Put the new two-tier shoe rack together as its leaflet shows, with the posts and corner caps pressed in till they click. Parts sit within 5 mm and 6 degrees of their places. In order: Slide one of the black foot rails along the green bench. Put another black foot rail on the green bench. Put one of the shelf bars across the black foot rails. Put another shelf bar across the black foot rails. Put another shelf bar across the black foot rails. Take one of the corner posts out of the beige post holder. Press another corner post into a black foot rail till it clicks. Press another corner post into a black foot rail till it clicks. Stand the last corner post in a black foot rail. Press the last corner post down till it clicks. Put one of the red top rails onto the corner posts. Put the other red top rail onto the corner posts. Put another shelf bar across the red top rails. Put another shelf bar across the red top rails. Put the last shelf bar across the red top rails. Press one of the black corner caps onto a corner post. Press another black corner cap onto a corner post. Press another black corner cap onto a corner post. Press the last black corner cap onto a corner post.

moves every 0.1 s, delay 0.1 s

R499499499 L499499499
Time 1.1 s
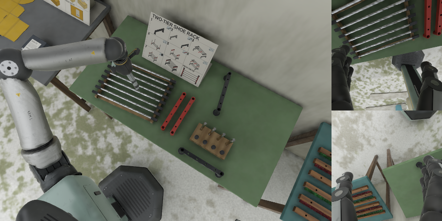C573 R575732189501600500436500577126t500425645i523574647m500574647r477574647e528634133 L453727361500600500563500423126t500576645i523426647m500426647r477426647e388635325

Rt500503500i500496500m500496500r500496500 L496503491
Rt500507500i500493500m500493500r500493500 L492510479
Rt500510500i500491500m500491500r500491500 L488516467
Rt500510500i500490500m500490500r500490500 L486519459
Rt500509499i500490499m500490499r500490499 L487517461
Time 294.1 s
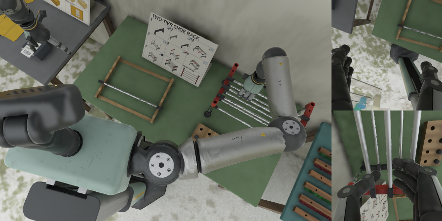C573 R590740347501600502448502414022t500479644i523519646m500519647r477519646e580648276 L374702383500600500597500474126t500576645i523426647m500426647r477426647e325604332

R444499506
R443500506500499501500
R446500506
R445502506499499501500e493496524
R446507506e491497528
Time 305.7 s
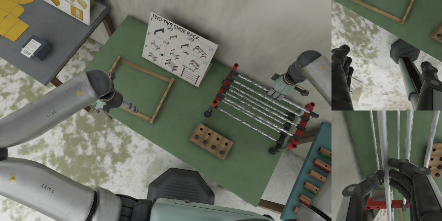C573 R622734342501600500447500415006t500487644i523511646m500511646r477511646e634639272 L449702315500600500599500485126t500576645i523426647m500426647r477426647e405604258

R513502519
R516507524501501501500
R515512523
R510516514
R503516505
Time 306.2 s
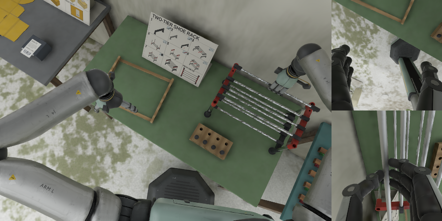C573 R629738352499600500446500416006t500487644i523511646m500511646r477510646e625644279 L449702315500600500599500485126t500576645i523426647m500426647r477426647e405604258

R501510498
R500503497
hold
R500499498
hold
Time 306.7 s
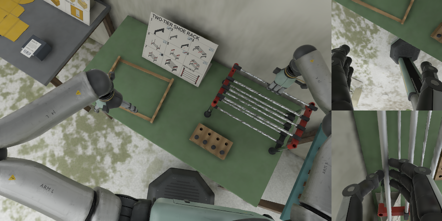C573 R629743353500600501447500416006t500487644i523511646m500511646r477510646e623648281 L449702315500600500599500485126t500576645i523426647m500426647r477426647e405604258

hold
hold
hold
R500499497
hold
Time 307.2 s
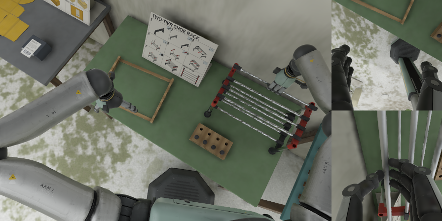C573 R629743353500600501446500416006t500487644i523511646m500511646r477510646e623648281 L449702315500600500599500485126t500576645i523426647m500426647r477426647e405604258

hold
hold
R499500498500499500500
R499501498
R500502497499499500500
R500503497
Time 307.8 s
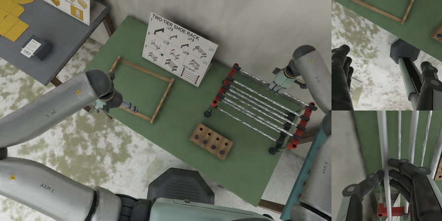C573 R629744353500600500448500415006t500487644i523511646m500511646r477510646e622649281 L449702315500600500599500485126t500576645i523426647m500426647r477426647e405604258

R500504498499499501500
R500504498
R501504498500500500500
R500504498
R500505497
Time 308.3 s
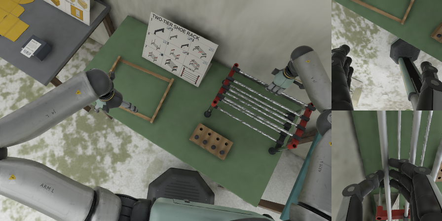C573 R629746353499600499448499414006t500487644i523511646m500511646r477510646e621650282 L449702315500600500599500485126t500576645i523426647m500426647r477426647e405604258

R500505497
R500505498
R500504498
R500504498
R500504498
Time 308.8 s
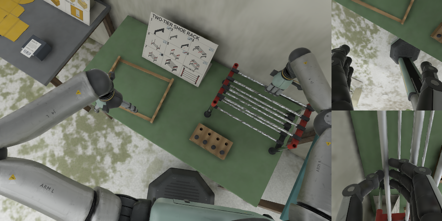C573 R629749353499600499448498415006t500487644i523511646m500511646r477510646e620653283 L449702315500600500599500485126t500576645i523426647m500426647r477426647e405604258

R500504498
R500505498
R500504498i500491496m500490496
R500499498
hold
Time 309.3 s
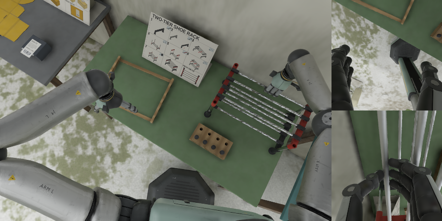C573 R629751353499600499448499415006t500487644i523511646m500511646r477510646e620654283 L449702315500600500599500485126t500576645i523426647m500426647r477426647e405604258

R500499498
hold
hold
hold
Rt500511496i500493497m500493497r500494498
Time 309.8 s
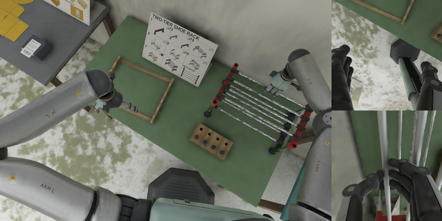C573 R629751353499600499448499415006t500487644i523511646m500511646r477510646e620654283 L449702315500600500599500485126t500576645i523426647m500426647r477426647e405604258

R500498498t500503499i500498499m500498499r500498499
Rt500499500i500501500m500501500r500501500
hold
Ri500501500m500501500r500501500
R500498498t500499500i500501500m500501500r500501500
R500493498t500497500i500503500m500503500r500503500
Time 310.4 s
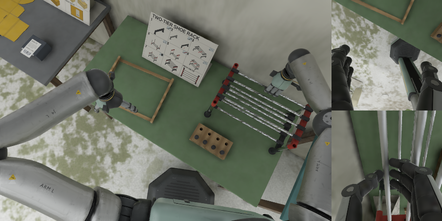C573 R629750353499600499448499415010t500485645i523513646m500513646r477512646e620653283 L449702315500600500599500485126t500576645i523426647m500426647r477426647e405604258

R500487497t500492500i500507500m500508500r500507500
R500485497t500494500i500507500r500507500
R501487497r500506500
R500492497t500498500r500504501
hold
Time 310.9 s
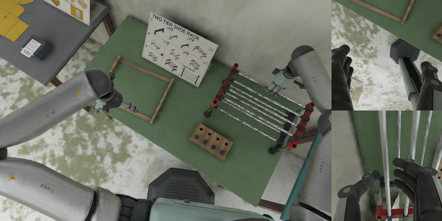C573 R629744353499600499448499415024t500479645i523520646m500520646r477519646e621650282 L449702315500600500599500485126t500576645i523426647m500426647r477426647e405604258

hold
hold
Rt500499500i500501501m500501500
Rt500492503i500513503m500508503r500512503
Rt500475506i500535504m500525505r500534503
Rt500462503i500561494m500541502r500561494
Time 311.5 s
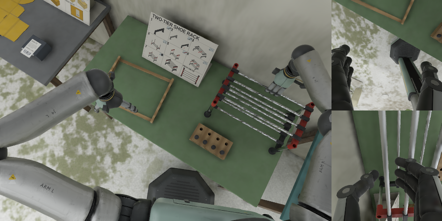C573 R629744353499600499448499415034t500474647i523528649m500525648r477528649e621650282 L449702315500600500599500485126t500576645i523426647m500426647r477426647e405604258

Rt500457498i500557487m500543497r500565482
Ri500547479m500530495r500547479
Rt500480495
Rt500489496r500509492
Rt500495498i500504496
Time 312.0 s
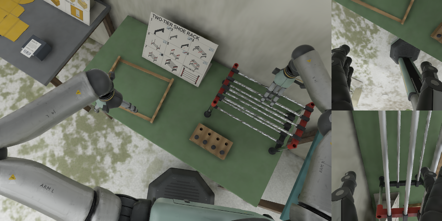C573 R629744353499600499448499415126t500428647i523600631m500573647r477600631e621650282 L449702315500600500599500485126t500576645i523426647m500426647r477426647e405604258

R500498497t500499499m500499500
R496492494t500504500i500502498m500495500
R492486489t500507500m500492500r500501500
R483490479t500509499m500490499
R474496471500501500500t500510499m500490499
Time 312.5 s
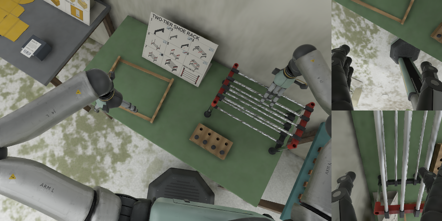C573 R625740349499600499448499415114t500433646i523600632m500565647r477604628e628645278 L449702315500600500599500485126t500576645i523426647m500426647r477426647e405604258

R471499468t500508499m500490499
R470499468t500507500m500490500
R470500468t500506500m500490500
R470500468t500507500m500489501
R470500469t500507499m500489500
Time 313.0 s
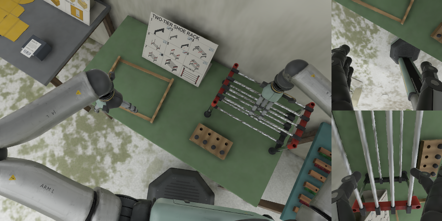C573 R610740334500600500447500415090t500443645i523600632m500550646r477603629e637643271 L449702315500600500599500485126t500576645i523426647m500426647r477426647e405604258

R470500469500501500500t500508500m500488500e503498497
R470500468t500508500m500488500
R470500468t500509500m500488500
R470502469t500509500m500489500
R472504471t500509500m500495500
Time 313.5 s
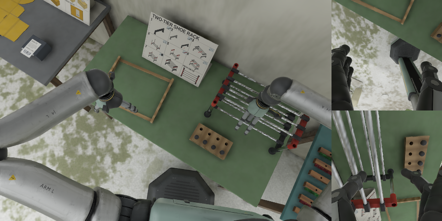C573 R593741318500600500447500415062t500453645i523600632m500533647r477603629e640642268 L449702315500600500599500485126t500576645i523426647m500426647r477426647e405604258

R475511473t500509500m500496500
R478518476t500510500
R480525478500501501500t500511500m500498500
R482530480t500503499m500494499e490515509
R484534481500500500500t500513497i500500499m500479493r500497502e489518510
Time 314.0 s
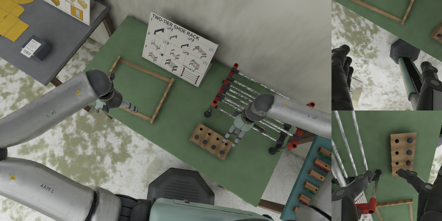C573 R580750305500600500446500416043t500467645i523600632m500527647r477603629e638648271 L449702315500600500599500485126t500576645i523426647m500426647r477426647e405604258

R485535483t500503500i500503497m500501500r500499500
R485535483t500503500i500503497m500501501
R485534483501500500500t500499501m500511503r500502498
R484536481r500501499
R485535482
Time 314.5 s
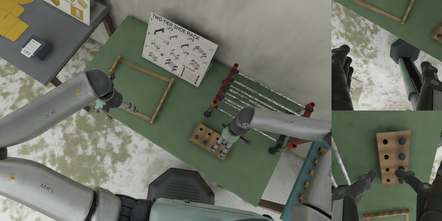C573 R570772296500600500446500416036t500471645i523598633m500525646r477602629e630663276 L449702315500600500599500485126t500576645i523426647m500426647r477426647e405604259

R485535482
R485533483e483524505
R487529486e485520504
R491522489
R495512493
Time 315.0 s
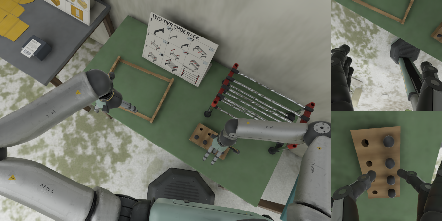C573 R563788289500600500446500416038t500471645i523598633m500527646r477602629e624673278 L449702315500600500599500485126t500576645i523426647m500426647r477426647e405604258

hold
hold
hold
hold
hold
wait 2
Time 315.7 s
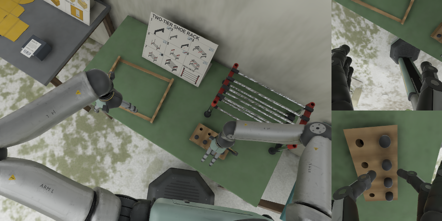C573 R562789288500600500446500416038t500471645i523598633m500527646r477602629e622676278 L449702315500600500599500485126t500576645i523426647m500426647r477426647e405604258

R501508500
R501517500
R501520499r500500501
R501517499501501501500t500501500i500504496m500499500r500501500
R501511499t500505500m500495500
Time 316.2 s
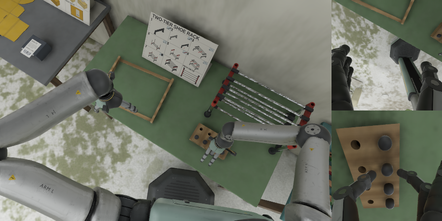C573 R562796288500600500446500416038t500471645i523598633m500527646r477603629e621679278 L449702315500600500599500485126t500576645i523426647m500426647r477426647e405604258

R501504499
Rt500505500m500495500
Rt500505500m500495500
Rt500505500m500495500
Rt500505500m500495500
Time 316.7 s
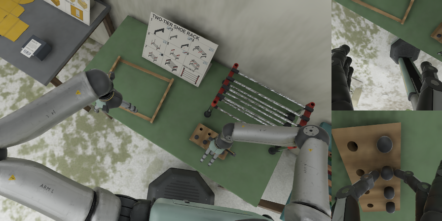C573 R562798288499600501445500416025t500477645i523598633m500520646r477603629e621681277 L449702315500600500599500485126t500576645i523426647m500426647r477426647e405604258

Rt500505500m500500501
Rt500505498i500504496m500491497r500499501
Rt500517493i500502499m500472487r500497503
Rt500527486i500499501m500457473r500494505
Rt500530484i500495504m500455470r500492506
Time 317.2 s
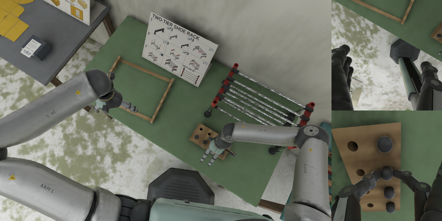C573 R562798288499600501445500416018t500481644i523598633m500517646r477600632e621681277 L449702315500600500599500485126t500576645i523426647m500426647r477426647e405604258

Rt500528485i500493505m500458473r500494505
R501498499t500522490i500492506m500465481r500494505
R501489499t500516494i500493505m500472487r500493505
R501479499t500513495i500493504m500477490
R500475500500499499500i500497502r500496503
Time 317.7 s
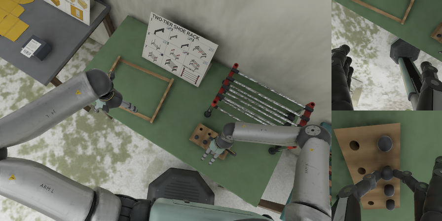C573 R562795288499600501445501416018t500481644i523589640m500517646r477590639e622680277 L449702315500600500599500485126t500576645i523426647m500426647r477426647e405604258

R500475501r500496502e501482505
R500475504500497500500i500499501r500497502e501480505
R500473508500495500500i500500499
R499471514500492500500i500501499r500498501
R499468520500488500500r500500499
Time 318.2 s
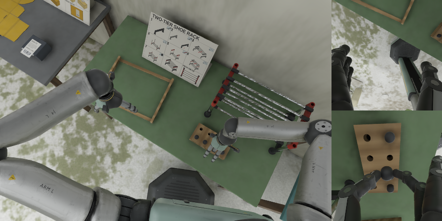C573 R562781291500600501450501413019t500481644i523585642m500517646r477586642e623671279 L449702315500600500599500485126t500576645i523426647m500426647r477426647e405604259

R498466523500486500500
R498467524499486500500i500505497r500498501
R498467524499486500500r500494503
R498466525500486500500
R498466525500486500500
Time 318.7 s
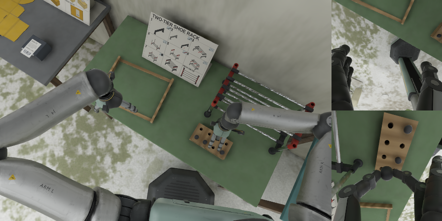C573 R561763304499600501475501403019t500481644i523587641m500517646r477582644e622658282 L449702315500600500599500485126t500576645i523426647m500426647r477426647e405604258

R499467524500486500500r500497501
R498466524500485500500t500516494m500474488e490475503
R499468523500486500500t500515494m500475489e488477503
R498472524501486500500t500514495m500477490e490480502
R498478525501486500500e487484503
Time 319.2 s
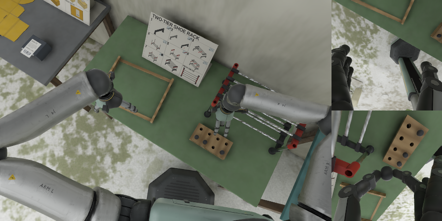C573 R560746318499600501502501400019t500481644i523589640m500517646r477577645e618644283 L449702315500600500599500485126t500576645i523426647m500426647r477426647e405604258

R499484524500486500500
R499489523500486500500
R499490524501486500500t500516494m500474488
R499492523501486500500t500514495m500477490
R499498521500487500500t500516494m500475488
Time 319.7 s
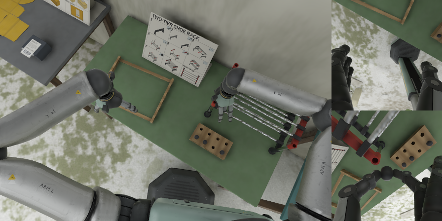C573 R559738332499600501529501404019t500481644i523589640m500517646r477577645e611638285 L449702315500600500599500485126t500576645i523426647m500426647r477426647e405604258

R499505517500489500500t500515494m500476489
R500513510t500514495m500477490
R501518502501498500500
R501513499
hold
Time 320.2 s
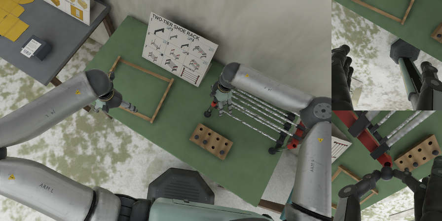C573 R558744338499600501541501409019t500481644i523589640m500517646r477577645e604641287 L449702315500600500599500485126t500576645i523426647m500426647r477426647e405604258

hold
hold
hold
hold
R501501498
R502503498500500499500
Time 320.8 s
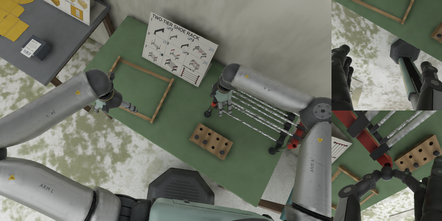C573 R558744338499600501541501409019t500481644i523589640m500517646r477577645e604641287 L449702315500600500599500485126t500576645i523426647m500426647r477426647e405604258

R502504498
R501504498
R501505498
R501505499
R501505499
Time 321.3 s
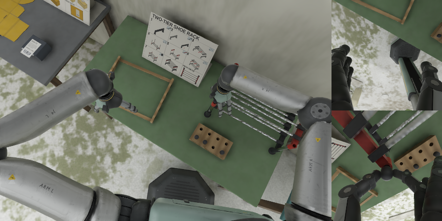C573 R558747338500600501541501409019t500481644i523589640m500517646r477577645e604643288 L449702315500600500599500485126t500576645i523426647m500426647r477426647e405604258

R501504499500500500500
R501505498
R501505498
R501505498
R501505499t500516494m500475489
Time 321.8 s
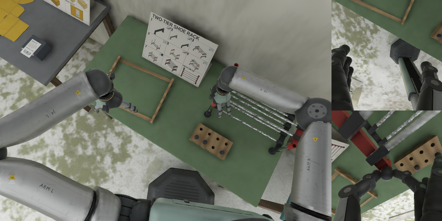C573 R558750338501600501541501409019t500481644i523589640m500517646r477577645e603645288 L449702315500600500599500485126t500576645i523426647m500426647r477426647e405604258

R501507499t500519492m500470485
R501509498t500522490m500466482
R501510498t500525488m500462478
R501512498t500528486m500459475
R501500500500500500500t500530484m500456471
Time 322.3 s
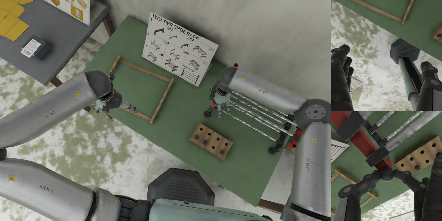C573 R558751338500600502541501409018t500482644i523589640m500517645r477577645e603646288 L449702315500600500599500485126t500576645i523426647m500426647r477426647e406604259

R501499498
R501501499
hold
hold
hold
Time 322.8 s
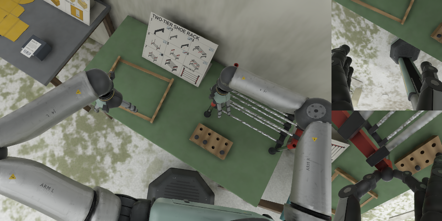C573 R558750339500600501541501409017t500482644i523589640m500517645r477577645e603645288 L449702315500600500599500485126t500576645i523426647m500426647r477426647e405604258

R501500498t500527486m500459475
Rt500513495m500479492
Rt500499500m500499500
Rm500501500
R501500498
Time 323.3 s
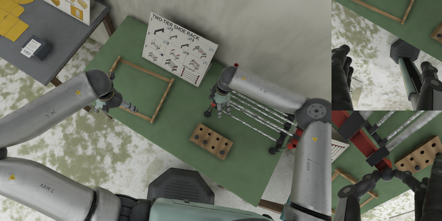C573 R558750338500600501541501409021t500480644i523589640m500519646r477577645e603645288 L449702315500600500599500485126t500576645i523426647m500426647r477426647e405604258

R501498498t500500499
R501487498t500499500m500501500
R501476497t500494500i500502498m500505500r500505498
R502471493500502500500t500492501i500506495m500508500r500513493
R505476486499505500500t500497501i500509493m500503500r500514492
R508486472499510500500t500496501i500509493m500503501r500513492
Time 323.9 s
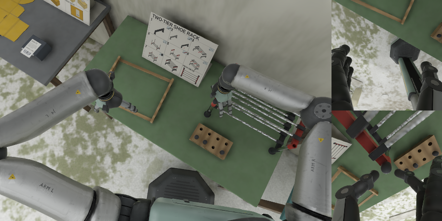C573 R559741336501600501539501408033t500474644i523589640m500525646r477585641e607639286 L449702315500600500599500485126t500576645i523426647m500426647r477426647e405604258

R512496460500514500500r500512492
R514505455500516500500i500511491m500502500r500510493
R514514457500515501500r500507495
R511526462500513501500e520515493
R509535466499512500500r500502498
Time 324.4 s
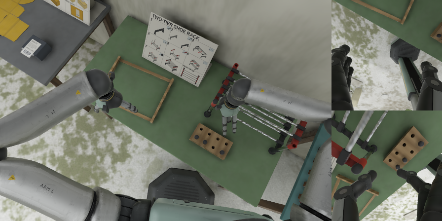C573 R564742318500600502517501401037t500472645i523599632m500527647r477601631e621641281 L449702315500600500599500485126t500576645i523426647m500426647r477426647e405604258

R508539467499512500500i500501499
R509540468500511500500
R509539469500511500500
R510539468500511500500i500501499
R510540467500511501500i500502498
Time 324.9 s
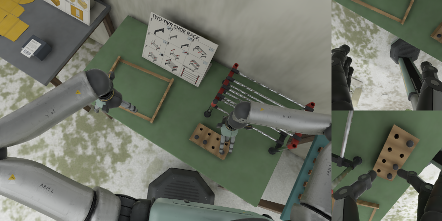C573 R568763301501600501494501400038t500472645i523601631m500527646r477602629e628654279 L449702315500600500599500485126t500576645i523426647m500426647r477426647e405604258

R510539468500511501500
R509539468500510500500e507527492
R508535472501509500500e505524492
R506528477500508500500e504520493
R505520483500506500500
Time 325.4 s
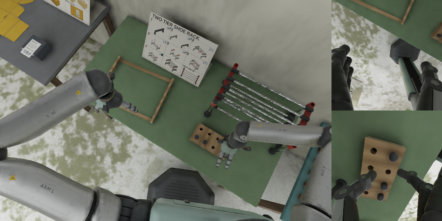C573 R573786283500600501473501404038t500472645i523601631m500527646r477602629e633672273 L449702315500600500599500485126t500576645i523426647m500426647r477426647e405604259

R503510491
hold
hold
R500507500500500501500
R500516500
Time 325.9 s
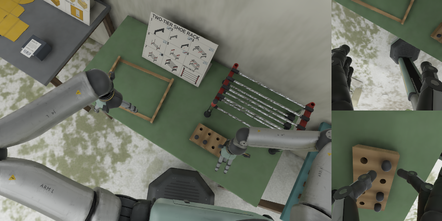C573 R574790280500600501469501405038t500472645i523601631m500527646r477602629e633674272 L449702315500600500599500485126t500576645i523426647m500426647r477426647e405604259

R500520499
R500517499t500502500i500502498m500499500
R500510500t500505500m500496500
R500504500
Rt500505500m500496500
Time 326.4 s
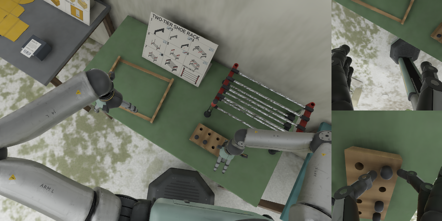C573 R574798281500600500469500405035t500473645i523600631m500526646r477602629e631679272 L449702315500600500599500485126t500576645i523426647m500426647r477426647e405604259

Rt500505500m500496500
Rt500505500m500496500
Rt500505500m500496500
Rt500505500m500496500
Rt500501500m500499500
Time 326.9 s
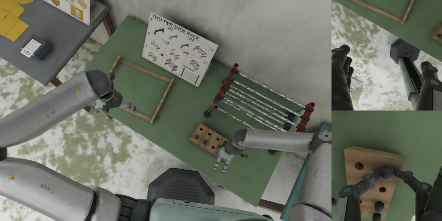C573 R574798281499600501469500405022t500481645i523600631m500520647r477602629e631679272 L449702315500600500599500485126t500576645i523426647m500426647r477426647e405604259

Rt500512495i500501499m500481492r500497502
Rt500523488i500498502m500464481r500494505
Rt500531482i500495504m500456471r500494505
Rt500530483i500493505m500457472r500494505
R501498499i500493505m500456472r500494505
R501490499t500529484i500493505r500493505
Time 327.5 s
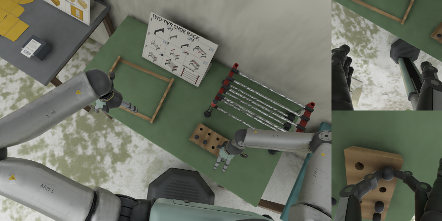C573 R574798281499600501469500405017t500484644i523594637m500518646r477595635e631679272 L449702315500600500599500485126t500576645i523426647m500426647r477426647e405604259

R503480499i500493504r500493504
R506476499500498500500i500494504r500493504
R511476499500496500500i500495503r500493504e510480498
R520474500500492500500i500495502m500456471r500493504
R528472500500489500500i500498501r500494503
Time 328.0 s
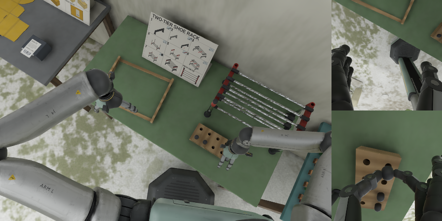C573 R579786281500600501476501403017t500484644i523584643m500518646r477584643e638670270 L449702315500600500599500485126t500576645i523426647m500426647r477426647e405604259

R532472500500488500500i500498501r500496502
R532473500500488500500i500496502r500497501e529484474
R533473501500487500500i500497501r500497501e528486471
R533473500499487500500e525483472
R533472501500487499500i500498501e523480473
